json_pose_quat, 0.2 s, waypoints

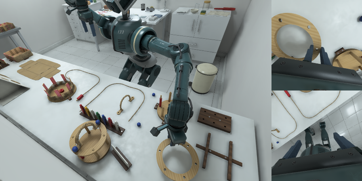R 281 -66 1105, 0 0 -100, 0 -100 0, 110. L 356 704 846, 0 0 -100, -54 -84 0, 23. Base. Camera 614 830 1407, -43 -58 -69, -76 65 -7
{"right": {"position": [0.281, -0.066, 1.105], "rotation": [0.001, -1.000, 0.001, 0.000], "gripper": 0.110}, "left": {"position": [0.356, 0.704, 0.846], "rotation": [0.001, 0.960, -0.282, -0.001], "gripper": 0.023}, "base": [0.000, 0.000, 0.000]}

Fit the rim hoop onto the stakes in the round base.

{"left": {"position": [0.356, 0.704, 0.852], "rotation": [0.001, 0.961, -0.277, 0.002], "gripper": 0.000}}
